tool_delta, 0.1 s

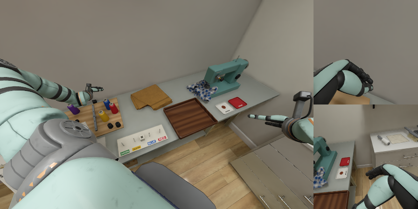R 385 343 218, -26 67 69, 93 36 0, 81, tips 13 -10 103, 18 89 104, 3 90 105. L -402 480 568, 56 48 67, 80 -11 -58, 0, tips 12 -36 104, 18 -46 106, 3 -45 105. Base. Head 32 47. Camera 683, -2 76 65, 100 2 0

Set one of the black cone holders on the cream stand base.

R500500500 L482478497495495474544t500526501i500476500m500475501 B500500500
